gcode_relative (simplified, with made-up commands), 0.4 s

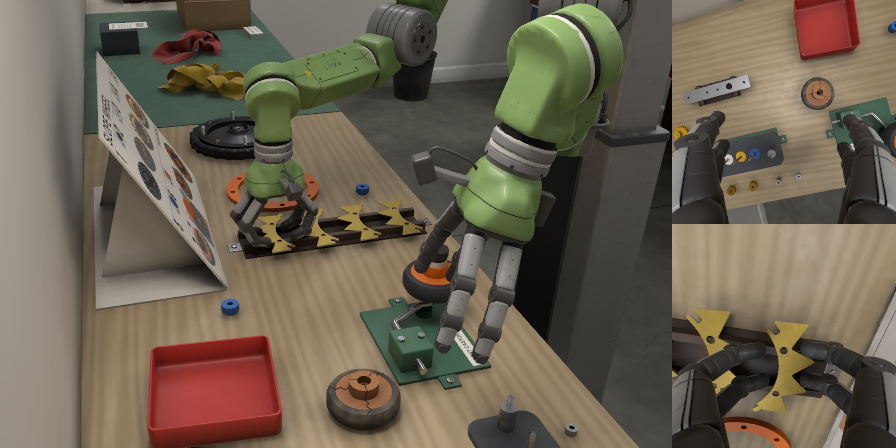R 474 32 837, 0 0 -100, 98 20 0, 33, tips 18 -25 131, 18 24 131, -18 24 131, -18 -24 131. L 399 528 1030, 32 -1 -95, -26 -96 -8, 126, tips 18 74 147, 18 -74 147, -18 -74 147, -18 74 147. Base. Camera 677 1061 1438, -25 -84 -48, -96 28 1

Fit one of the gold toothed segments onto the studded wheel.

T1 G91 G1 X0.0 Y0.0 Z0.0 A0.0 B0.0 C0.0 S18.9
T1 M100 (thumb) 0.0 3.6 0.0
T1 M100 (index) 0.0 -6.2 0.0
T1 M100 (middle) 0.0 -6.2 0.0
T1 M100 (ring) 0.0 6.2 0.0
